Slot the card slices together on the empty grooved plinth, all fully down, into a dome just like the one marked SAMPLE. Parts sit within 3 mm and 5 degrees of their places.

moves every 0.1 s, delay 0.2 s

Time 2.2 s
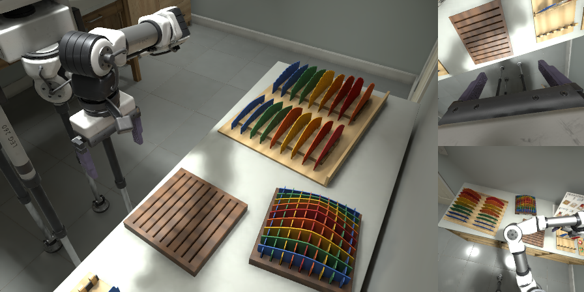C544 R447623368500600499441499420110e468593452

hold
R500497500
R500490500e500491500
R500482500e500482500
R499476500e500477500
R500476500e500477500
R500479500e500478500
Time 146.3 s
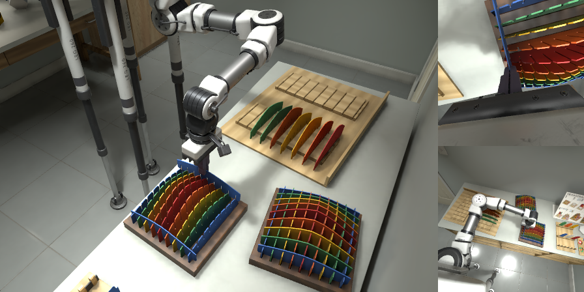C544 R489676405500600499442499418001e535608483

R500507500
R500504500
hold
hold
hold
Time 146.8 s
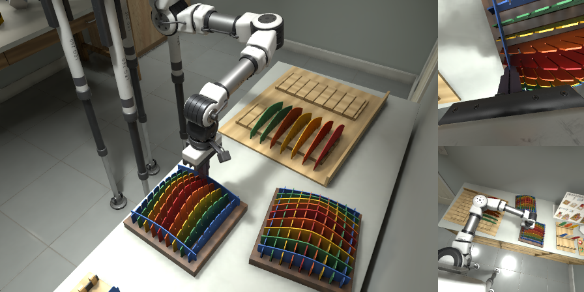C544 R489680405500600499442499418001e535610483

R500502500
R500505500
R500507500
R500506500501500500510
R500504500501500500508
hold
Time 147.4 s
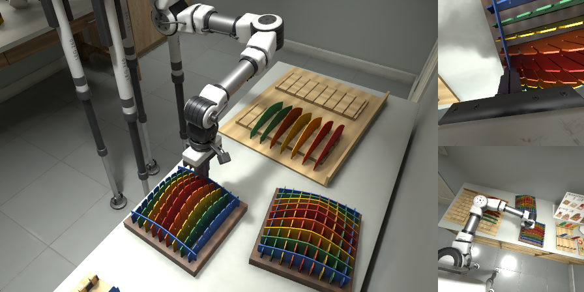C544 R489682405500600499442499418001e535611483

hold
hold
hold
hold
hold
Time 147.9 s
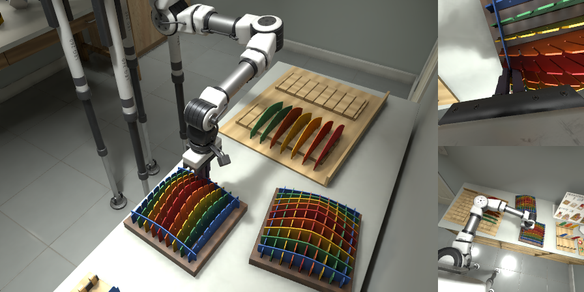C544 R489682405500600500442499418008e535611482

hold
R500494500
R501486500
R502474502500498500500
R504466507500496500511
R512469518500490500500
R519479528500484500500
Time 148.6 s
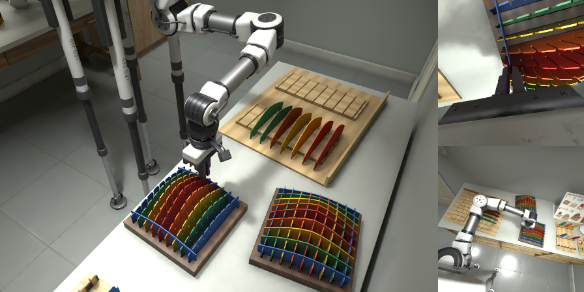C544 R490675405500600499444499417008e535606484

R523490533500481500500
R523498534500481500500
R523502534500481500500
R523503534500481500500
R523503534500481500500
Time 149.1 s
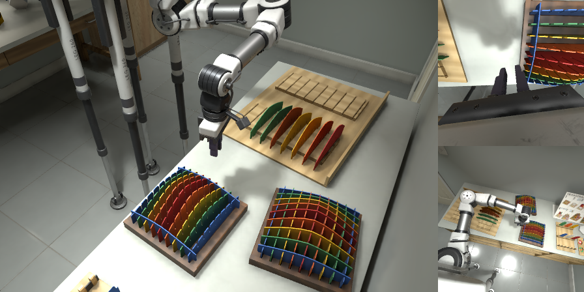C544 R500667421500600499471499404019e543601503

R523503534501481500500
R523502534501481500500
R523502534500481500500
R523503534500481500500e503502542
R523503534500481501500
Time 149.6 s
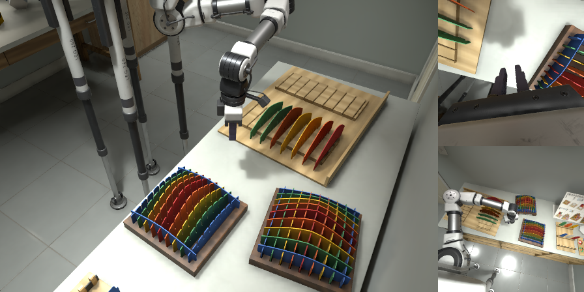C544 R512669439500600499506499400019e547599525

R523503534500481501500
R523502534501481500500
R523502534501481500500
R523502534500481500500
R523503534500481500500
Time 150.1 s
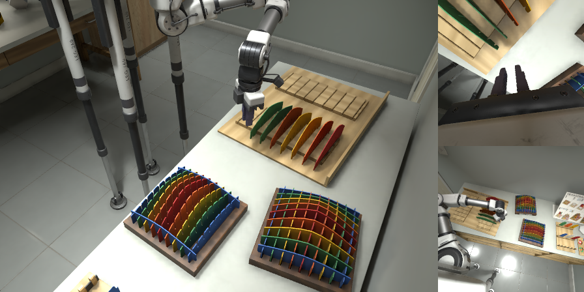C544 R524670457500600499540499408019e545599547

R523503534501481500500
R523504533501481500500
R521505531500482500500
R518508526500485500500
R514510521500489500500
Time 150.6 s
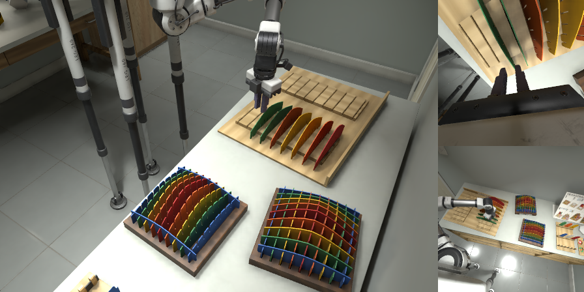C544 R536672475500600499569499428019e539599567

R509511513501493500500
R504510507
R502506502500499499500
hold
R500500500
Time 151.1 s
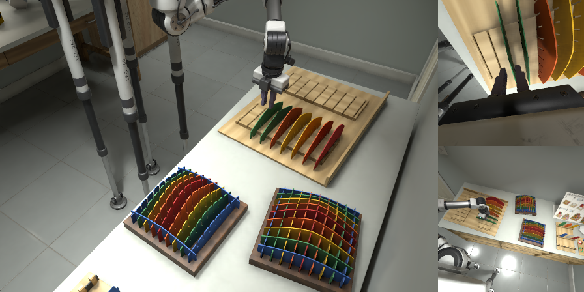C544 R542677483500600500579500439019e537600572

hold
hold
R500503500
R500507500
R500511500
R500512500
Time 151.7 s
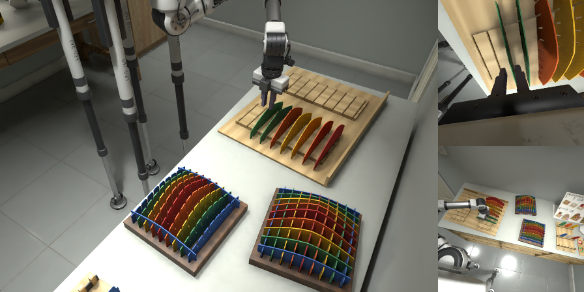C544 R542678483501600499579499439019e537601572

R500510500
R500507499
hold
hold
R500500500500500500481
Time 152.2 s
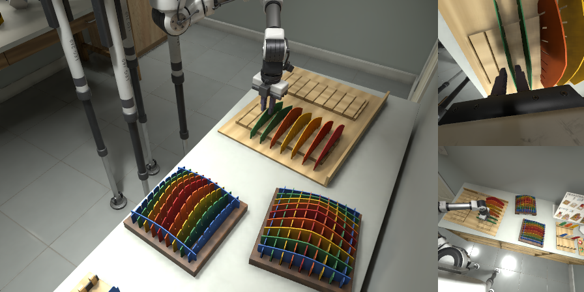C544 R542683483501600500579499439019e538603571

hold
hold
hold
hold
hold
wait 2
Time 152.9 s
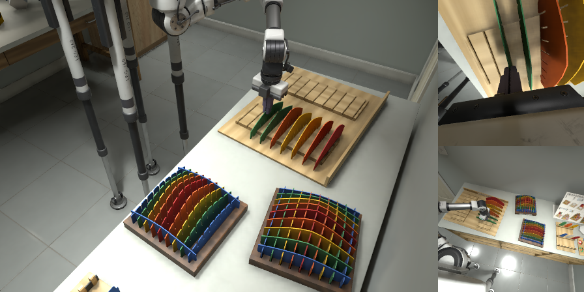C544 R542683483501600500579499439001e538603571

R500494500
R500485500
R499473499
R498464497500501500500
R492459487500505500500
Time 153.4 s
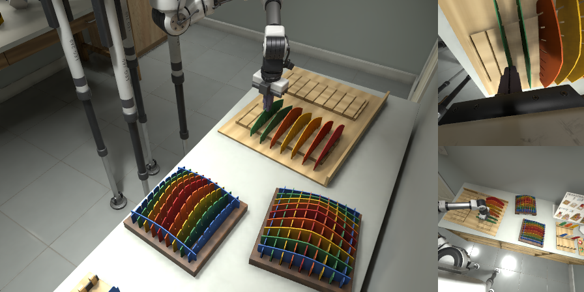C544 R542677483501600499579499439001e537600572

R484459477500509500500
R476470465500514500500
R471482457500517500500
R469489453500518500500
R468492453500518500500
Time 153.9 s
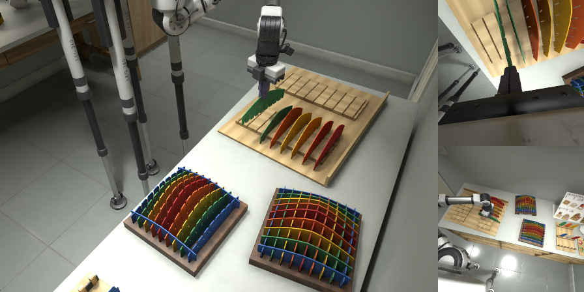C544 R532659469501600499566499425001e540592559

R468493454500518500500
R468493453500518500500
R468492453500518501500
R467492453500519501500
R467493453499519500500
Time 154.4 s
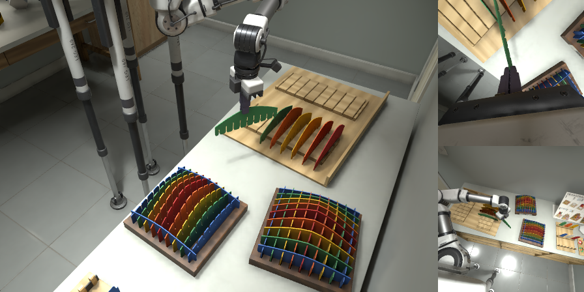C544 R515655444500600500538500408001e544591529

R468493453499518500500
R468493454500518500500
R468493454500518500500
R468493453499518500500
R468492453499518500500
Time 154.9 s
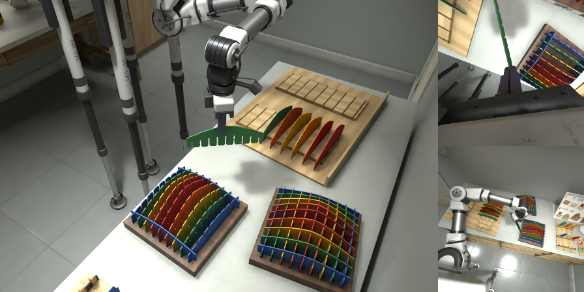C544 R498651419500600500505500400001e539591500

R467492453499519500500
R467493453499519500500
R468493453500518500500
R468493453500518500500
R469493454499518500500
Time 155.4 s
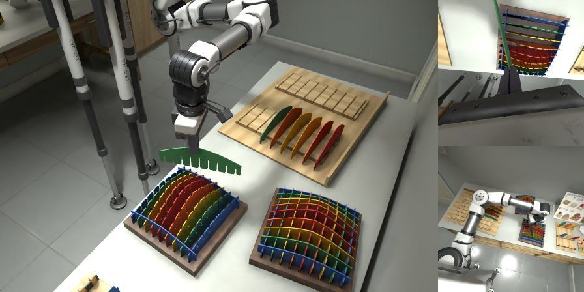C544 R481647394499600500471499404001e524594473

R470495456499517500500
R474499462499515499500
R480504470499512499500
R489508482499507500500
R496509491499503500500
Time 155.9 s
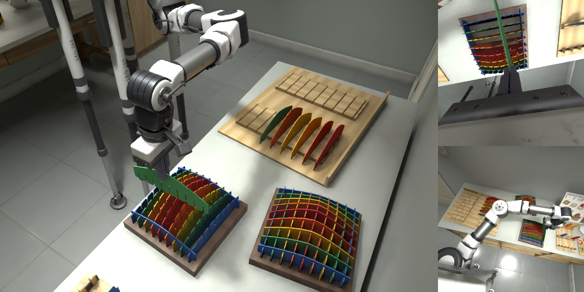C544 R466646373499600500445500417001e503597455

R500506497
hold
hold
hold
hold
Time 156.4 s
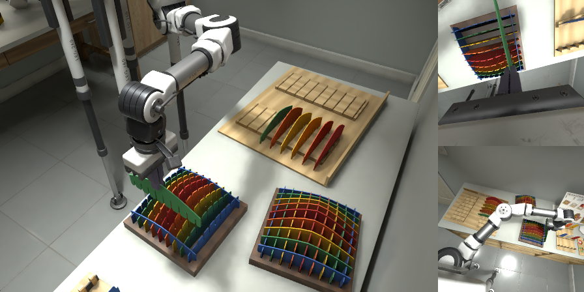C544 R465648371499600499442499418001e501598454

R500506500
R500514500
R500521500
R500524500
R500520500
R500515501
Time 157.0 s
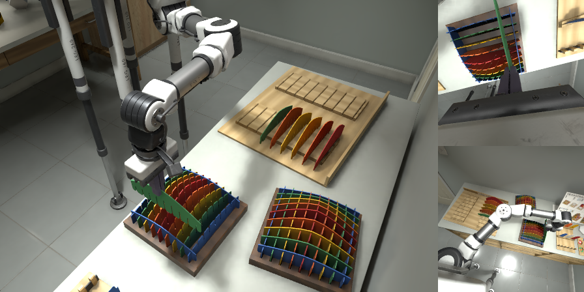C544 R465656370499600499443499418001e502602453

R500513500
R500514500
R500518500
R500521500
R500521500
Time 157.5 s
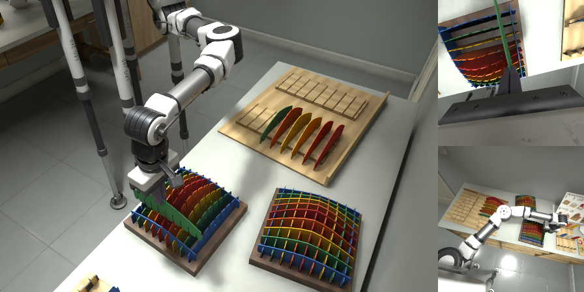C544 R465664371500600499443499418001e503606453

R500518500
R500515500
R500511500
R500508500
R500507500
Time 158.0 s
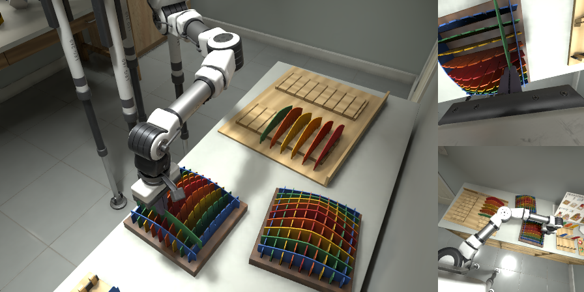C544 R465673370499600499443499418001e504611453

hold
R500502500
hold
hold
R500502500
R500504500
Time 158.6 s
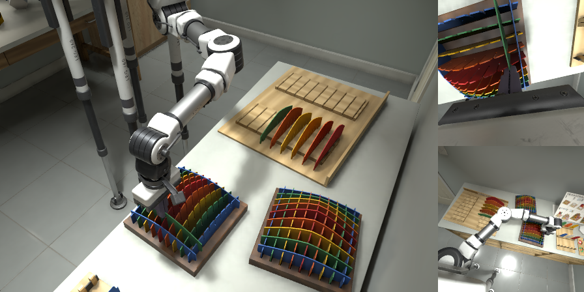C544 R465676371500600499443499418001e504612453

R500506500
R500505500500500500510
R500503500500500500508
hold
hold
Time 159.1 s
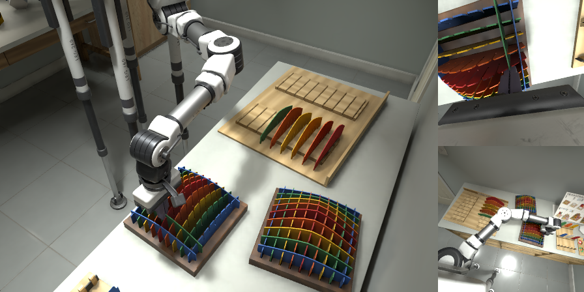C544 R465678371499600499443499418001e504613453

hold
hold
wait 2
R500494500
R500485500
R502473502500499500500
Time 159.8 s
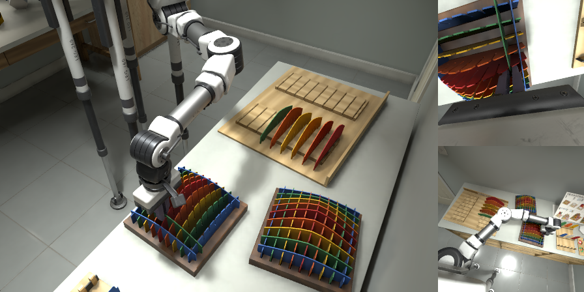C544 R465678371500600499443499418008e504612453

R505464505500498500511
R513463516500493500500
R522469528500488500500
R531482537500485500500
R534495542501483501500
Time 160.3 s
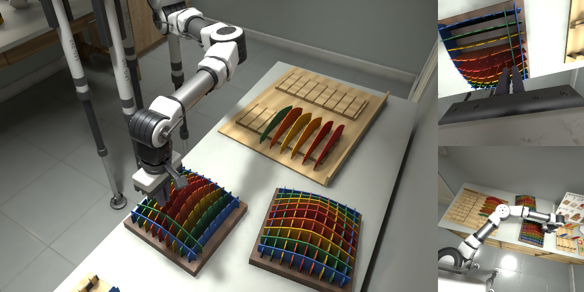C544 R469662375500600499449499414013e511603459

R535503544501482501500
R536504545501481500500
R536504545501481500500
R535504544500482500500
R535505544500482500500
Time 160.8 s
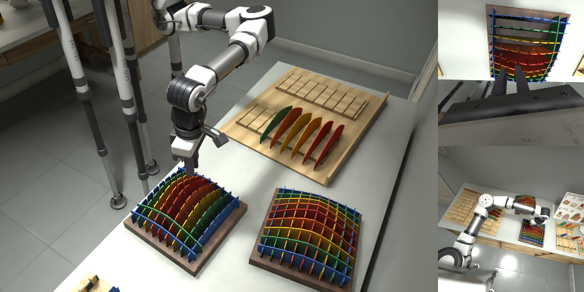C544 R486660398500600499478499402019e531599480

R536504545501482500500
R536503544501482501500
R535503544501482501500
R535504544501482500500
R535504544500482500500
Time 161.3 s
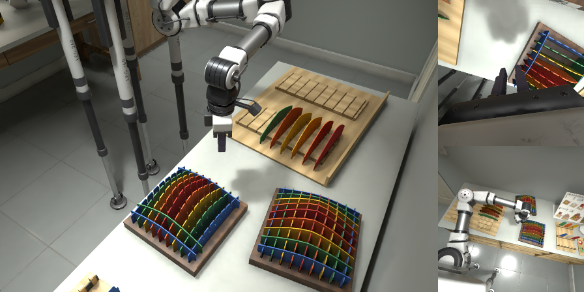C544 R505662421500600499511499401019e543597507

R535504543500482500500
R535504543501482500500
R535504544501482500500
R535504544501482500500
R535503544500482500500
